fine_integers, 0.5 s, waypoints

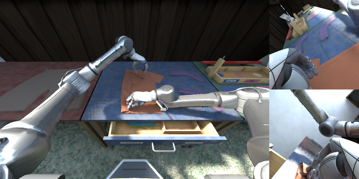R 452 29 833, 0 57 -82, 1 82 57, 0, tips 17 44 135, 27 55 136, 3 53 135, -11 51 131. L 704 -40 914, 0 -1 -100, -10 99 -1, 40, tips 14 -23 134, 25 -78 135, 7 -79 135, -11 -79 131. Base. Head 0 45. Camera 138 -1 1302, 70 0 -71, 0 -100 0
45208,2880,83283,-86,-29960,-9389,0,1738,4406,13505,2651,5546,13613,320,5348,13543,-1093,5055,13122,70438,-3983,91403,-1610,31345,-216,3953,1402,-2297,13421,2473,-7835,13516,654,-7905,13507,-1109,-7890,13146,0,0,0,17,7855

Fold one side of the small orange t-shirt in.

45093,2220,82780,-91,-29810,-9784,0,2342,8721,11095,1787,2879,12193,559,4063,12823,-1087,5116,13145,70429,-3984,91407,-1608,31346,-229,3975,1372,-2270,13423,2470,-7842,13514,656,-7899,13511,-1112,-7881,13147,5,11,-1,-11,7843
